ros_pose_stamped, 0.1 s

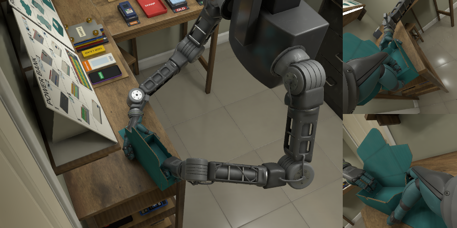R 514 31 828, -24 87 -44, 93 33 14, 96, tips 15 -22 118, 21 115 119, 4 116 120, -13 116 116. L 473 203 840, 15 3 -99, -19 98 0, 20, tips 16 -33 123, 21 -65 125, 4 -70 125, -12 -65 122. Base. Camera 769 796 2110, -26 -54 -80, -90 43 0
right_pose: {position: {x: 0.5145, y: 0.0313, z: 0.8281}, orientation: {x: -0.460, y: -0.712, z: -0.354, w: 0.394}}
right_gripper: {position: 0.0960}
right_thumb: {thumb_x: 0.0152, thumb_y: -0.0216, thumb_z: 0.1180}
right_index: {index_x: 0.0209, index_y: 0.1149, index_z: 0.1188}
right_middle: {middle_x: 0.0042, middle_y: 0.1158, middle_z: 0.1196}
right_ring: {ring_x: -0.0127, ring_y: 0.1161, ring_z: 0.1159}
left_pose: {position: {x: 0.4731, y: 0.2029, z: 0.8401}, orientation: {x: -0.094, y: 0.993, z: 0.007, w: 0.074}}
left_gripper: {position: 0.0200}
left_thumb: {thumb_x: 0.0157, thumb_y: -0.0325, thumb_z: 0.1232}
left_index: {index_x: 0.0209, index_y: -0.0648, index_z: 0.1252}
left_middle: {middle_x: 0.0041, middle_y: -0.0702, middle_z: 0.1246}
left_ring: {ring_x: -0.0122, ring_y: -0.0646, ring_z: 0.1217}
base: {forward: 0.0000, left: 0.0000, turn_left: 0.000}

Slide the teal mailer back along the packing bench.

right_pose: {position: {x: 0.5143, y: 0.0313, z: 0.8279}, orientation: {x: -0.460, y: -0.712, z: -0.354, w: 0.394}}
right_thumb: {thumb_x: 0.0151, thumb_y: -0.0214, thumb_z: 0.1181}
right_index: {index_x: 0.0209, index_y: 0.1160, index_z: 0.1178}
right_middle: {middle_x: 0.0042, middle_y: 0.1159, middle_z: 0.1195}
right_ring: {ring_x: -0.0126, ring_y: 0.1166, ring_z: 0.1165}
left_pose: {position: {x: 0.4715, y: 0.2045, z: 0.8421}, orientation: {x: -0.094, y: 0.993, z: 0.008, w: 0.074}}
left_gripper: {position: 0.0015}
left_thumb: {thumb_x: 0.0167, thumb_y: -0.0505, thumb_z: 0.1172}
left_index: {index_x: 0.0209, index_y: -0.0534, index_z: 0.1212}
left_middle: {middle_x: 0.0041, middle_y: -0.0662, middle_z: 0.1236}
left_ring: {ring_x: -0.0122, ring_y: -0.0644, ring_z: 0.1217}
base: {forward: 0.0000, left: 0.0001, turn_left: 0.000}
